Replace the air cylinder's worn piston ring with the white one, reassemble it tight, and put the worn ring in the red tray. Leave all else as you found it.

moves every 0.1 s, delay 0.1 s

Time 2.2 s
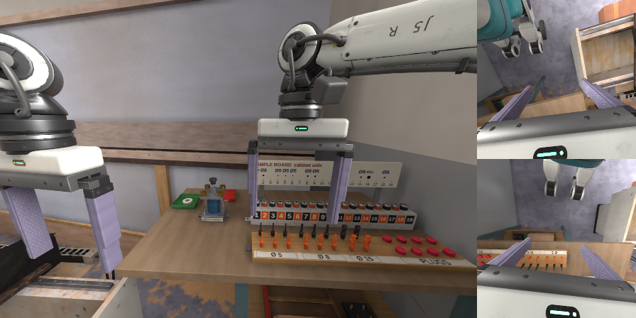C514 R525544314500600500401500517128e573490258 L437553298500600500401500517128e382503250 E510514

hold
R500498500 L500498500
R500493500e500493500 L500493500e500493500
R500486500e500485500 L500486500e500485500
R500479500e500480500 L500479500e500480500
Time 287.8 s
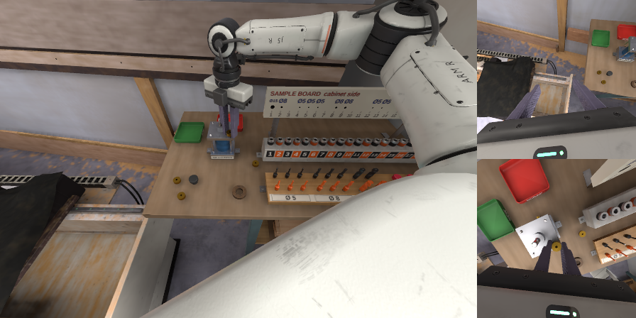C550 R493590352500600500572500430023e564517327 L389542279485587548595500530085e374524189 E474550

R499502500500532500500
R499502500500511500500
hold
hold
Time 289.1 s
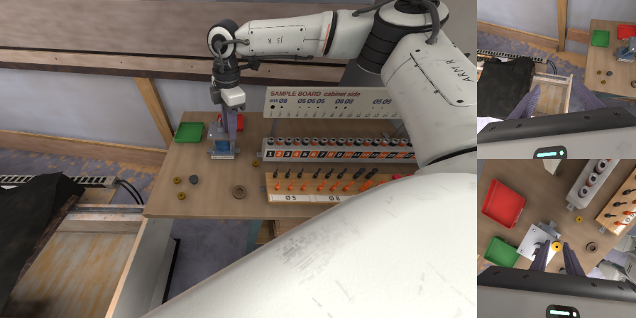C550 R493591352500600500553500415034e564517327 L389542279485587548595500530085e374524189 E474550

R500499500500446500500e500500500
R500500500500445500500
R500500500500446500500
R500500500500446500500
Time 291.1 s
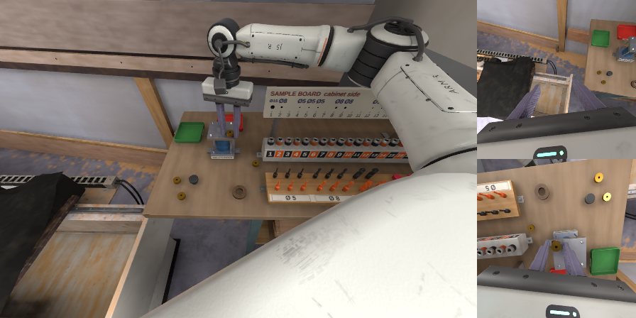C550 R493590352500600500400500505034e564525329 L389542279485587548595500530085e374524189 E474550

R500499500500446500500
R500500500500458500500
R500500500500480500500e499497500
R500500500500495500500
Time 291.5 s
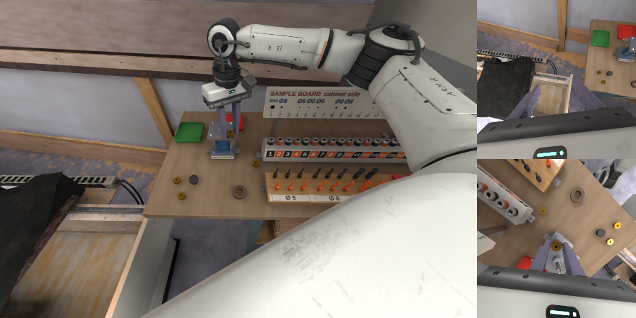C550 R493590351500600500419500441034e565525329 L389542279485587548595500530085e374524189 E474550

hold
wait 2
R500500500500500500466
hold
hold
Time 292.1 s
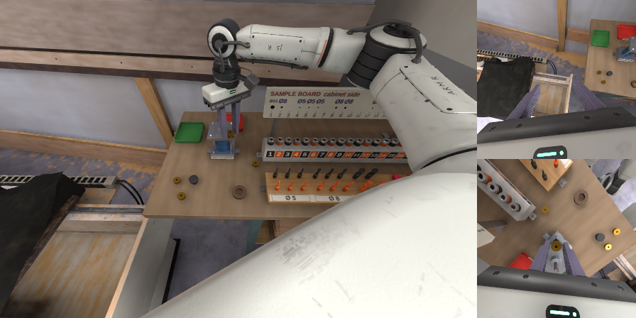C550 R493590352500600500420500440034e565525329 L389543279485587548595500530085e374524189 E474550

hold
R499500500500504500500
R499500500500523500500
R499500500500543500500
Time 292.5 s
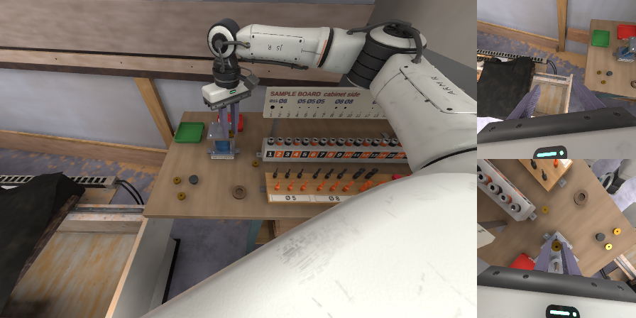C550 R493590352500600500416500446024e564525329 L389542279485587548595500530085e374524189 E474550

R499500500500552500500
R499500500500554500500
R499501500500555500500
R499501500500555500500e501495499
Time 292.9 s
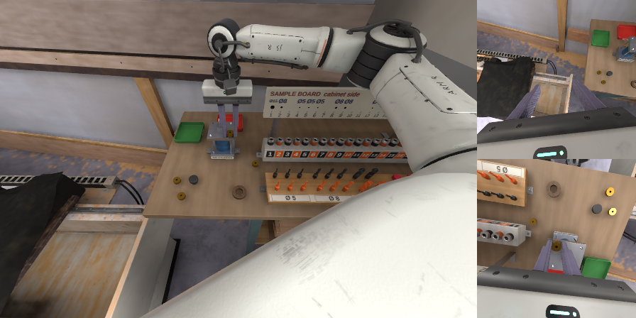C550 R493590352500600500402500521024e564525329 L389542279485587548595500530085e374524189 E474550

R499501500500554500500
R499501500500554500500
R499501500500554500500
R499501500500554500500
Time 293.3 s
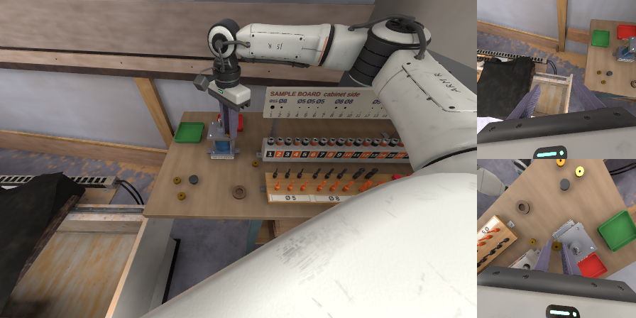C550 R493590352500600500448500586024e564523328 L389542279485587548595500530085e374524189 E474550

R499501500500555500500
R499501500500555500500e500495499
R499501500500554500500
R499501500500554500500
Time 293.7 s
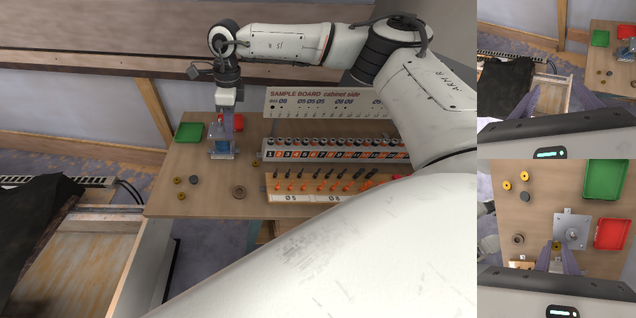C550 R493590352500600500528500596024e564521328 L389542279485587548595500530085e374524189 E474550

R499501500500555500500
R499501500500555500500
R499502500500554500500
R499502500500554500500e499494499
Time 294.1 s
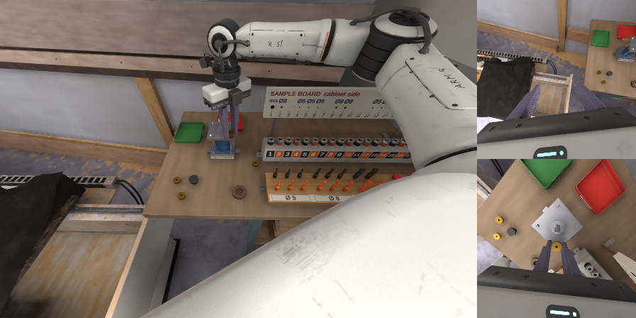C550 R493590352500600500589500545024e564520328 L389542279485587548595500530085e374524189 E474550

R499502500500554500500
R499502500500555500500
R499502500500555500500
R499502500500554500500
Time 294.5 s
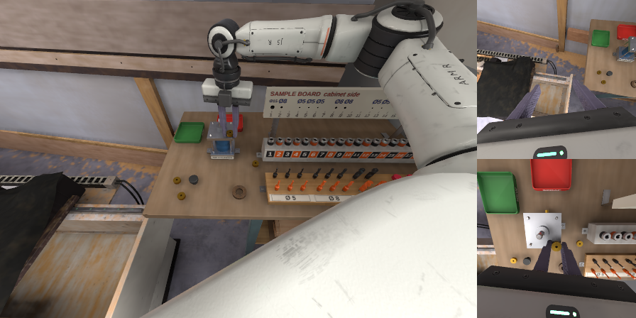C550 R493590352500600500594500465024e564518328 L389542279485587548595500530085e374524189 E474550

R499502500500554500500
R499502500500551500500
R499502500500532500500
hold
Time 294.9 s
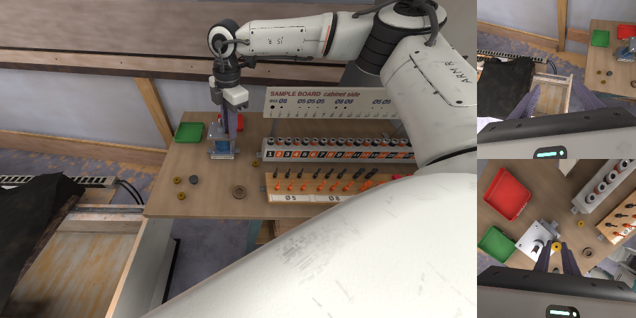C550 R493590352500600500544500410024e564517327 L389542279485587548595500530085e374524189 E474550

hold
R499502500500500500500
hold
hold
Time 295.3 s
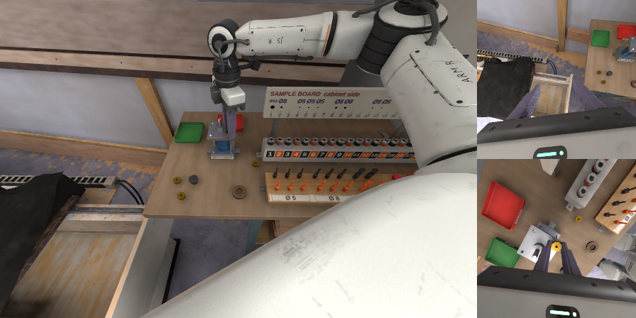C550 R493590352500600500540500408024e564517327 L389542279485587548595500530085e374524189 E474550

R499502500500499500510
hold
hold
hold
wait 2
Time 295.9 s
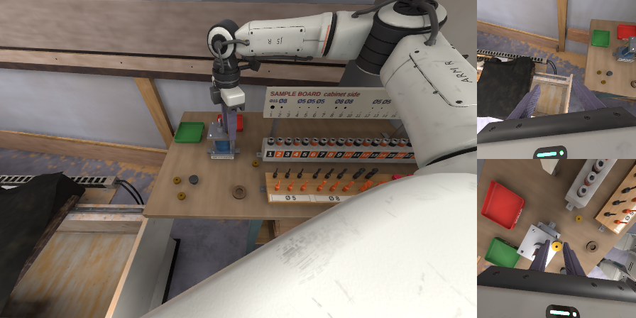C550 R493591352500600500540500408034e564517327 L389542279485587548595500530085e374524189 E474550

R501500500500496500500
R501500500500477500500e499498500
R500500500500457500500
R500499500500447500500
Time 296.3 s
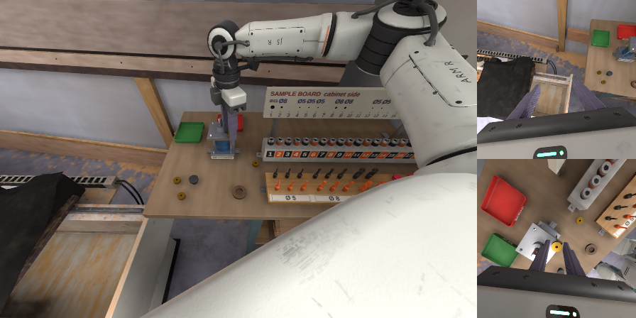C550 R493591352500600500561500421034e564517327 L389542279485587548595500530085e374524189 E474550

R501500500500446500500
R500500500500446500500
R500500500500445500500
R500500500500445500500
